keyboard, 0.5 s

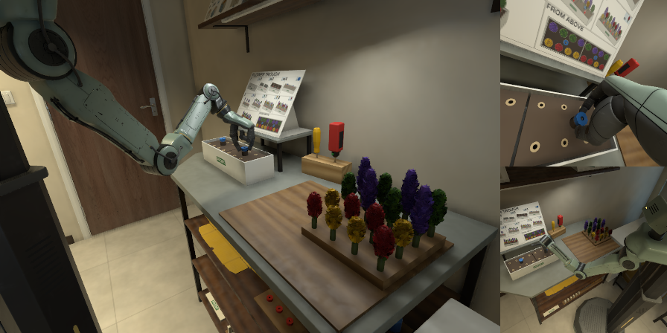R -48 322 1093, 0 100 0, 100 0 2, 15, tips 16 32 148, 23 78 151, 8 54 76, -13 52 67. Base. Camera 446, -3 35 93, 100 8 0

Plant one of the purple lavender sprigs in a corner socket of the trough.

> d35 r46 s38 q1 z18 thumb 3 -11 0 index -3 16 0 middle 0 0 10 ring 0 -3 11
